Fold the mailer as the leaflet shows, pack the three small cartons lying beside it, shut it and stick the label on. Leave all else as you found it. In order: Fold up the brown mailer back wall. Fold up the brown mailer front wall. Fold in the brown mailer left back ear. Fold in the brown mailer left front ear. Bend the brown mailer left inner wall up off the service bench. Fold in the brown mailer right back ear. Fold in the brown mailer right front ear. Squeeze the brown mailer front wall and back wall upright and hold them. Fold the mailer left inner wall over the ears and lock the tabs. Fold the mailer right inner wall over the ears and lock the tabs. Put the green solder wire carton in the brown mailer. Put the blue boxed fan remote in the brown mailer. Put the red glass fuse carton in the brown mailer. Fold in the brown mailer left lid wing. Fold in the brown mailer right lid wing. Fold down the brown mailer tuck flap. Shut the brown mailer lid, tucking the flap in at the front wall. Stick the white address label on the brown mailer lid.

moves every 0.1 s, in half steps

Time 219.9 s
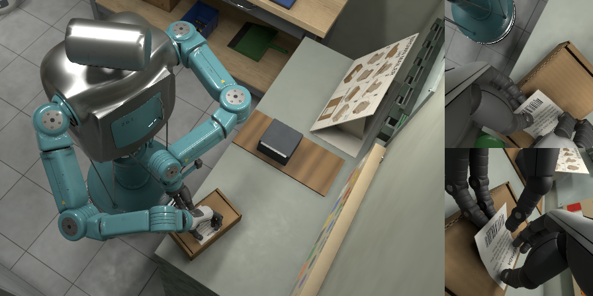C563 R514823341528592473575496566039t515520624i521574625m504575625e421809341 L502818355553557438535418455016t515468624i521438626m505435626e532767420

L510470545m499502500
L525462560m500503500
R498512500 L543456569
R497494505t507500500 L558458571
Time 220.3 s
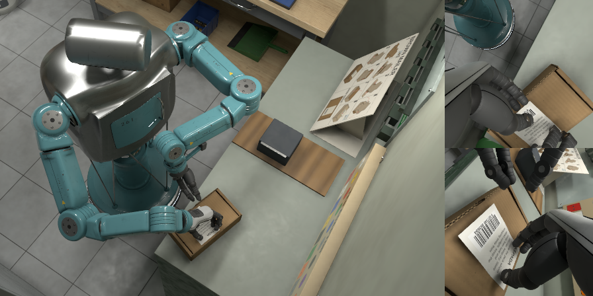C563 R514823341528592473575496566039t515520624i521575625m504575625e421809341 L506811367553557437535418455015t515468624i521438626m504437626e540763428

R487486517 L571462566
R471486532t503499500i500499500 L580464560502500500500
R469500532t496499500i499497500 L584466558
R481514520t495500500 L586468555
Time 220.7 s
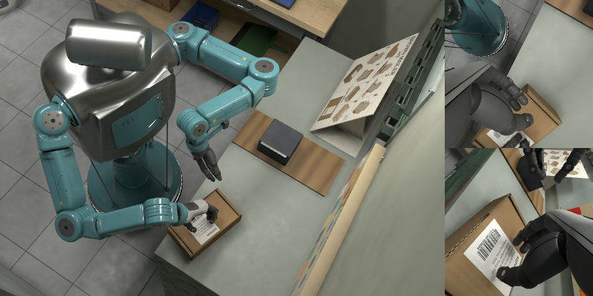C563 R509821346527592474575496566041t520519624i522577626m504575625e418810341 L522803380553557437535418455015t515468624i521438626m504438626e553760444

R493522507t495500500 L569478544
R498524502 L537488522
R498522500
Ri500500499
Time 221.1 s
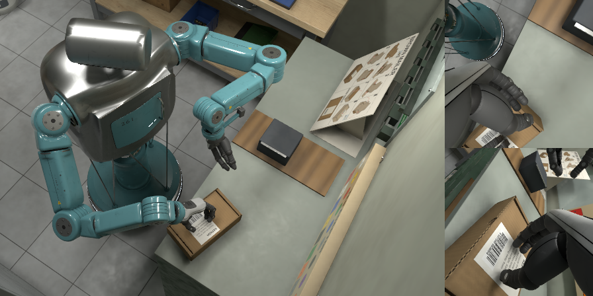C563 R508823347528592474575496566040t515519624i520575626m504575625e416812342 L530799386553557437535418454015t515468624i521438626m504438626e558759453

R500510500i501499499
R496492503
R488482512
R473484529
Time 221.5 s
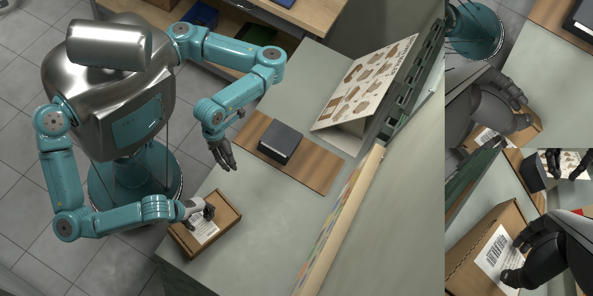C563 R507822348527593474575496566040t515519624i521574625m504575625e416811341 L531800386553558438535418454015t515468624i521438626m504438626e558759453

R470500534
R481516520
R495522507
R498524502
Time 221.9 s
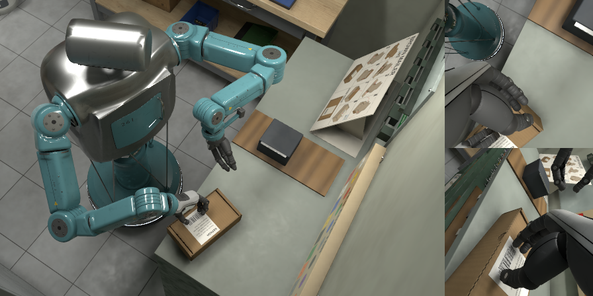C563 R503823353527593474575496566040t515519624i521574625m504575625e412814342 L531800386553557438535418454015t515468624i521438626m504438626e558759453

R498520502
Ri500500501
hold
Rt503501500i501501501
Rt504501500
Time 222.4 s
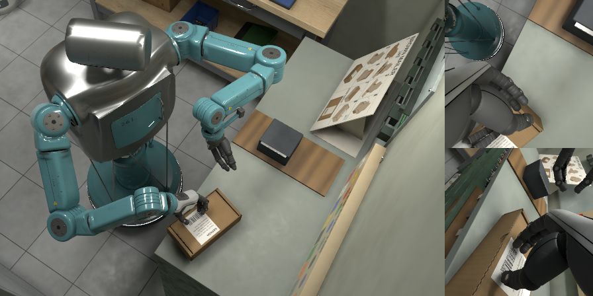C563 R503824354529592474575496566040t513518624i520573625m504575625e412814342 L530800386553557438535418454015t515468624i521438626m504438626e558759453

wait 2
Rt505502500i501502500
Ri501503501 L504502497
Rt506502500
Ri502503501
Rt506502501
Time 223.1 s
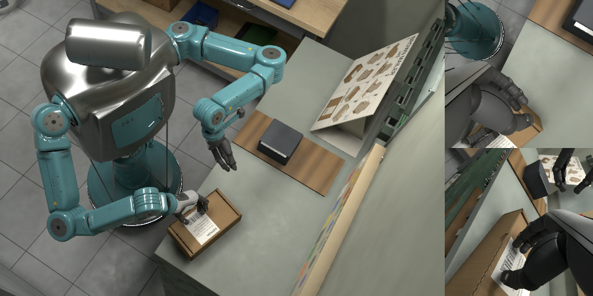C563 R503824353529592474575495566040t514519624i521573625m504575625e412814342 L531800386553557438535418454015t515468624i521438626m504438626e558759453

Rt506502501
R500514498t506499501i501507501m500503500 Lt500503501i500497500m500498500
R495484495t506491500i501513500m500509500 Lt500509501i500492500m500492500
R488450492t506488500i501516500m500509500 Lt500514500i500486500m500487500
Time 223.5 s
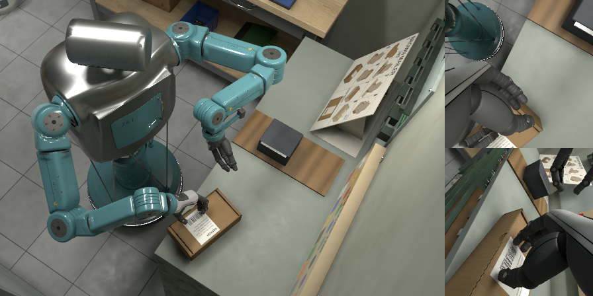C563 R502821353527593474575496566050t519516625i522582626m504580625e412814342 L531800386553558438535418454024t515473625i521433626m504433626e558760453

R476426482t501489499i500509499 Lt500513500i500488500m500488500
R462426472t497495500i499501500
R450436462t496499500i499497500e478472480
R443444456t496501500i499497500
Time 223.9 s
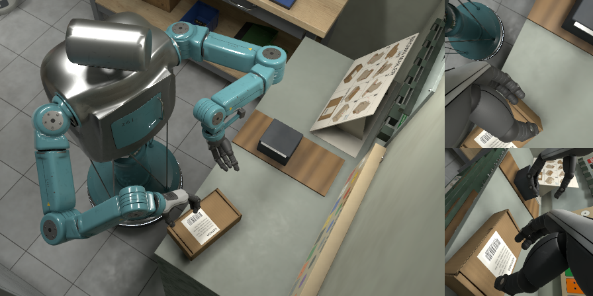C563 R494807347528593474575496566061t517508625i521586626m504584625e410807337 L531800386553557438535418454044t515483625i521424626m504424626e558759453

R436448453t498501500
R434448451i500499500
R434450451
R439454454
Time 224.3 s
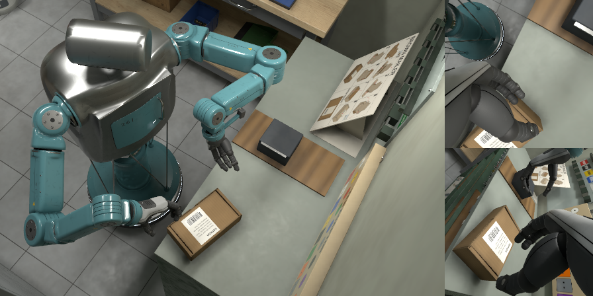C563 R480796336528592474575496566060t515509624i521585625m504584625e401801333 L531800386553557438535418454045t515483625i521423626m504423626e558759453

R460472471
hold
hold
L500500500
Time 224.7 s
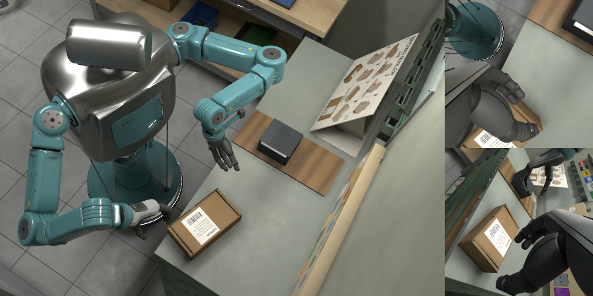C563 R477794334527593474575496566060t515509624i521585625m504584625e398798332 L531800386553557438535418454045t515483625i521423626m504423626e558759453

hold
R500500500
hold
L498500502
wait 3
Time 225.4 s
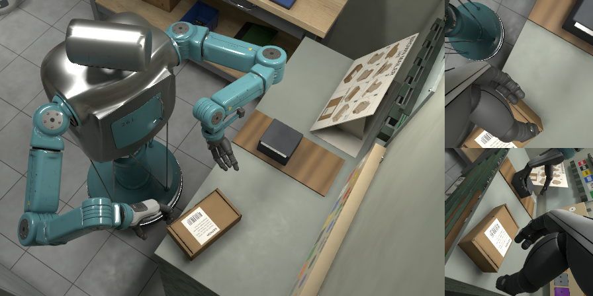C563 R477793334527593474575496566060t515509624i521585625m504584625e398798332 L531800386553557438535418454045t515483625i521423626m504423626e558759453

hold
hold
hold
hold
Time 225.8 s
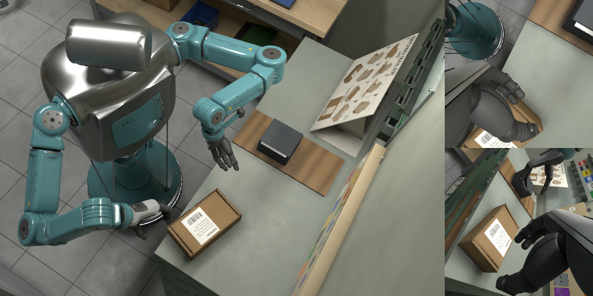C563 R477793334527593474575496566060t515509624i521585625m504584625e398798332 L531800386553557438535418454045t515483625i521423626m504423626e558759453

hold
hold
hold
hold
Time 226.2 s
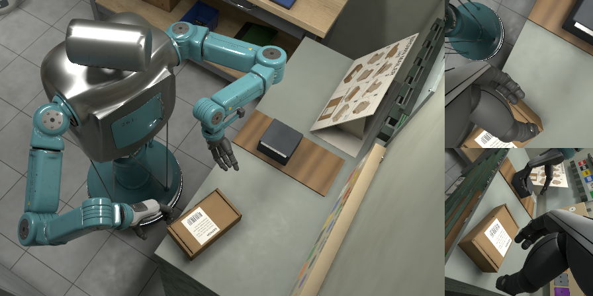C563 R477793334527593474575496566060t515509624i521585625m504584625e398798332 L531800386553557438535418454045t515483625i521423626m504423626e558759453

done
